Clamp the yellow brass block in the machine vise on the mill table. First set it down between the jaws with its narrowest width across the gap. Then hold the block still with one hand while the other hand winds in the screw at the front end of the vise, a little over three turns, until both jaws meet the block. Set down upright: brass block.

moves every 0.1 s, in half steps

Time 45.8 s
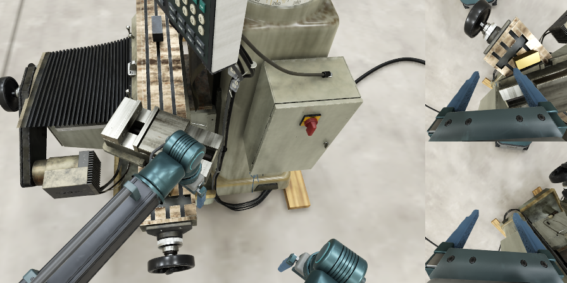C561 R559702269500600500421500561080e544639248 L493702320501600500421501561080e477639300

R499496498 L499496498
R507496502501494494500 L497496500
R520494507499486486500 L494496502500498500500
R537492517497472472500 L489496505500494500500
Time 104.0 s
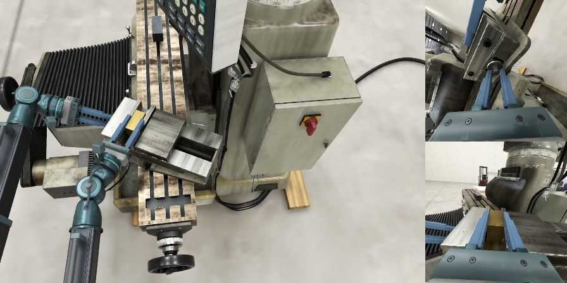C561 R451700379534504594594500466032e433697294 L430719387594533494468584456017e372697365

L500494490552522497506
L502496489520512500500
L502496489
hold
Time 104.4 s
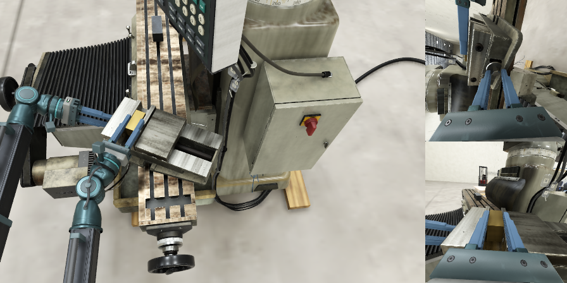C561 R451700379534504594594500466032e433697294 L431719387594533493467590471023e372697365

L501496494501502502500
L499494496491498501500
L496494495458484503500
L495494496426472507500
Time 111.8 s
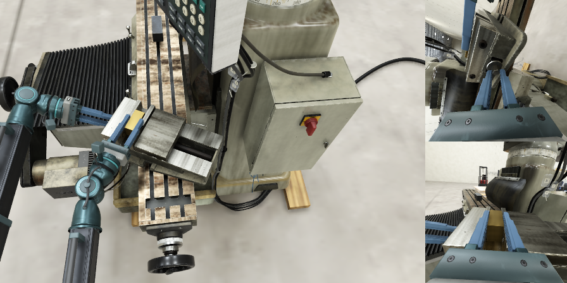C561 R450700379534504594594500466032e432697294 L430718387594532494468588465017e372697365

L502496489524512500500
hold
L501494494498502501500
L498494497466490505500
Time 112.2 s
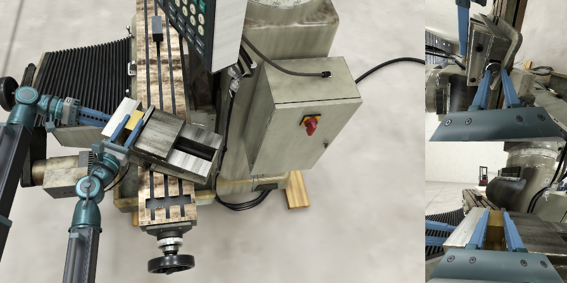C561 R450700379534504594594500466032e432697295 L430719386594533493467588466023e372697364

L495494496430476506500
L495494496413468509500
L496496495407466508500
L501496494407466508500
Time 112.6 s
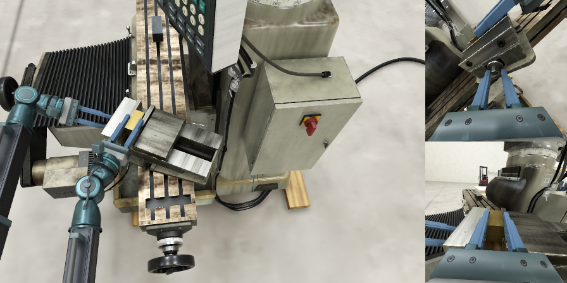C561 R450700379534504594594500466032e432697295 L430719386594533493478544413023e372697365

L504494492413468509476
L505494494445478506500
L502494496480492502500
hold
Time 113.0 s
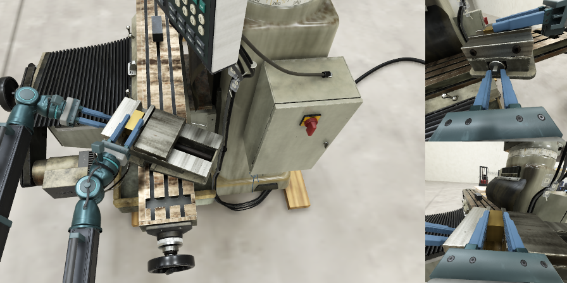C561 R450700379534504594594500466032e432697295 L430719386594534493489511401018e372697364

hold
hold
L500492493506502501500
L501492494536512499500
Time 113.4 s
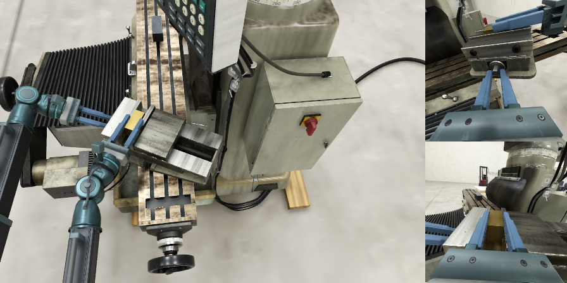C561 R450700379534504594594500466032e432697295 L430719386594534492486516402018e372697365

L501492494572526494500
L501492494591532493500
L501492492596534492500
L503492490596536492500
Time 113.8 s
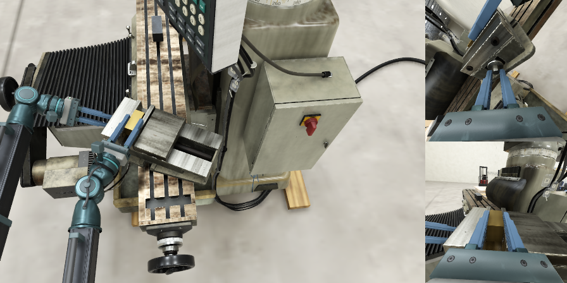C561 R450700379534504594594500466032e432697295 L430719387594533494471573438017e372697365

L502492489590536494510
L502494489559526496506
L502496489524514500500
hold
